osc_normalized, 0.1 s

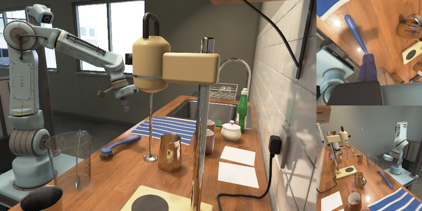R 398 198 159, 35 -7 -94, 90 -25 35, 0. Camera 829 -517 396, -36 90 -26, 92 38 2

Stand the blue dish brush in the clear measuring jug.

[0.000, 0.005, -0.029, 0.001, -0.015, 0.006, -0.11]
